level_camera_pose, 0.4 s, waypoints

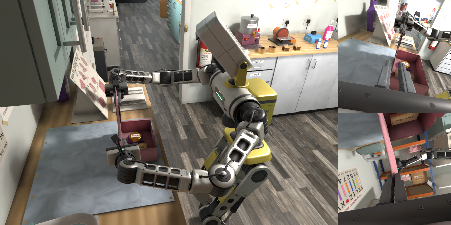R -232 658 1086, 19 20 -96, 98 0 20, 4. L -178 659 804, -27 21 94, 96 -1 27, 16. Base. Camera 842, 0 55 84, 100 -1 0
R442664521519520404598500520004 L455665451473521594596499527016 B500500500

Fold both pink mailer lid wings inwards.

R442665521519521404598499520000 L455665447434522572573499568009
